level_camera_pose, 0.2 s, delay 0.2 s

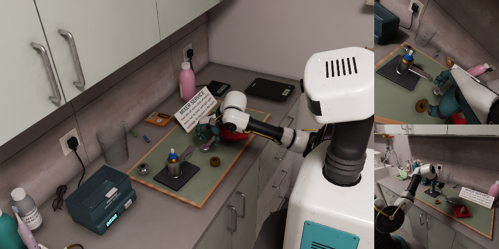R 20 878 1105, -1 100 1, -76 -2 65, 55, tips 15 12 124, 24 82 126, 6 82 125, -10 40 66, -21 39 59. Base. Camera 1022, -4 59 81, 100 7 0
R505719526499600501424498565055t500500500i500500500m500500500r500500500l500500500 B500500500

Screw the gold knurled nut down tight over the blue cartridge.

R510736528499600501435499576054
